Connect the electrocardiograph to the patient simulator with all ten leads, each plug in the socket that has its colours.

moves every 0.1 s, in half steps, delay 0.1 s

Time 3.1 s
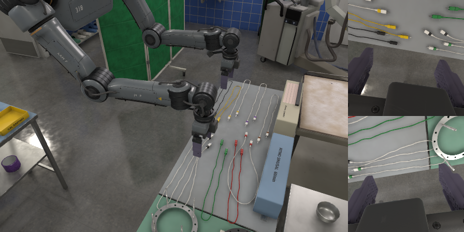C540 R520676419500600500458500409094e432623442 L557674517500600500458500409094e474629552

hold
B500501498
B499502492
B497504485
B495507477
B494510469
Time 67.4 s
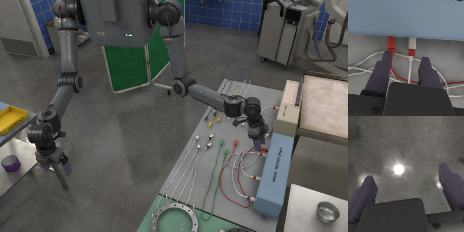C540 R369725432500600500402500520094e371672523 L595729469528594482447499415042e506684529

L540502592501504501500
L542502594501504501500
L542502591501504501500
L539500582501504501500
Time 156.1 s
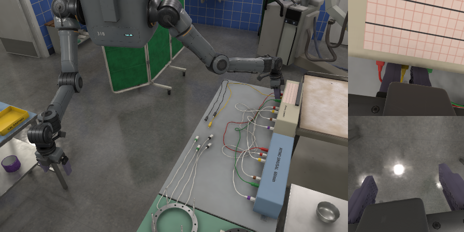C540 R369725432500600500402500520094e371672523 L646736570527595487457500410018e549666547

L466464483501516501500
L454476467501526501500
L447490454503534503500
L444500449501536504500
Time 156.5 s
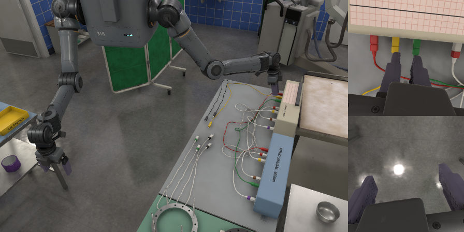C540 R369725432500600500402500520094e371672523 L639729566525596485447500415018e541671543

L444502449501536504500
L445500450503536503500
L444500449503538503500
L444502449501538504500
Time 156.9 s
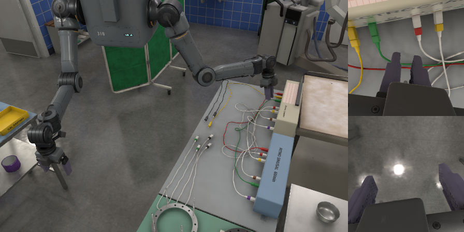C540 R369725432500600500402500520094e371672523 L625729554517597481424501435018e528678538

L444502449503536503500
L444500449503536503500
L444502449503538503500
L444502449503538503500
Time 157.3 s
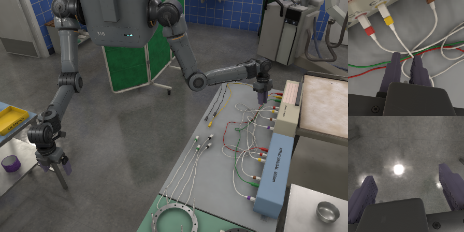C540 R369725432500600500402500520094e371672523 L613729542509597480409500459018e518682534

L444500449503536503500
L444500449503536500500
L444500449503538500500
L444500449504538501500e456508495
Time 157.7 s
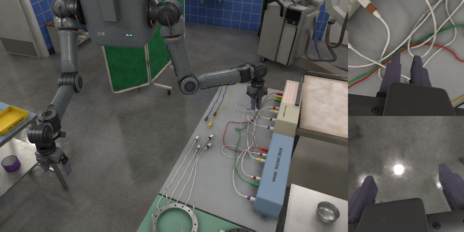C540 R369725432500600500402500520094e371672523 L600729531503598481401501487018e508684530

L447500449504536501500e458508500
L445500450503536500500e456506498
L444500449503536500500
L444502449503536500500
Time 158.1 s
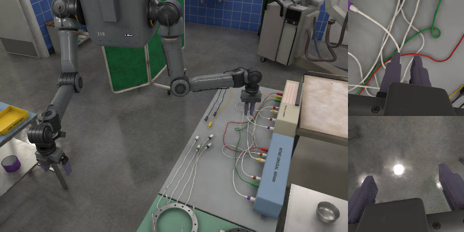C540 R369725432500600500402500520094e371672523 L588729520498599484401500515018e498685531

L447502451503536500500
L457500459503530500500
L469500471501520501500
L482500484500512500500
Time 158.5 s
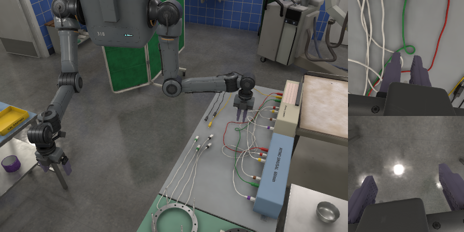C540 R369725432500600500402500520094e371672523 L577729510495599487408500538018e492685531

hold
L499500499
hold
hold
B499496500
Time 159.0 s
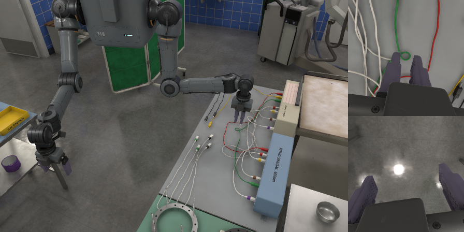C540 R369725432500600500402500520094e371672523 L576729508494599487409500542018e491685531

B496485500
B493470500
B490457500
B487449501
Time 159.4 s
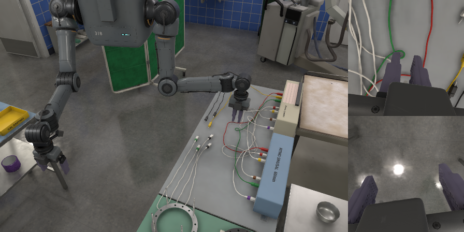C540 R362725436500600500402500519094e360672528 L568729512494599487409500542018e480685536

B486448501
B488451500
B490460500
B493473500
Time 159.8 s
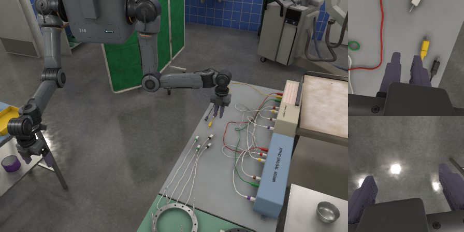C540 R340725446500600500402500519094e340672537 L547729523494599487409500541018e460685545

B497489500
hold
hold
hold
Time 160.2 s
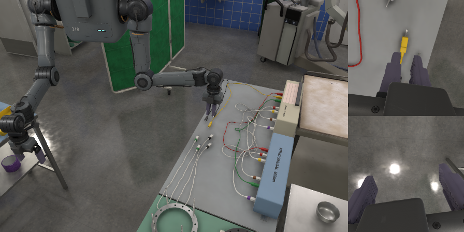C540 R336725448500600500402500519094e338672539 L542729525494599487409500541018e457685547

hold
hold
hold
L500518500
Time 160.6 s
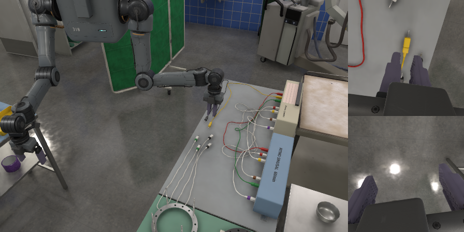C540 R336725448500600500402500519094e338672539 L543729524494599487409500541018e458685547

L499540501500498500500
L497558500
L499566499500498500500
L499556496
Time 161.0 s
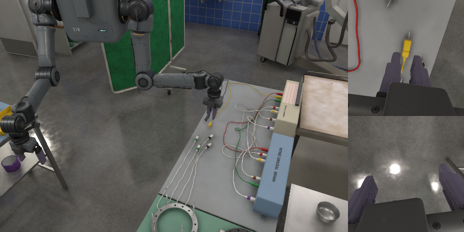C540 R336725448500600500402500519094e338672539 L543737524494599487409500541018e457686548

L499538499
L499518499
hold
hold
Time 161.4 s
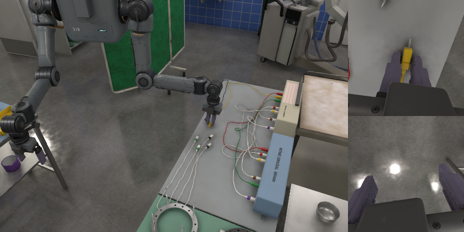C540 R336725448500600500402500519094e338672539 L542746524494599487408500540018e457686550

L501500499500500500482
hold
hold
hold
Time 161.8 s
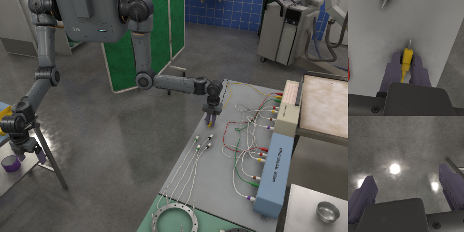C540 R336725448500600500402500519094e338672539 L542746524494599487408500540018e458686550

hold
hold
hold
hold
L500484500500494500500
